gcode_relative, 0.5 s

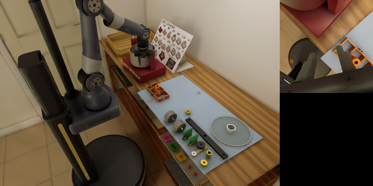R 423 90 194, 7 16 -99, 89 -46 -1, 43. Base. Camera -44 -858 841, 31 70 -65, 89 -46 -7

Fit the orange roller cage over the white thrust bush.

G91 G1 X18.9 Y-94.0 Z-49.6 A-7.0 B3.3 C-0.7 S46.2
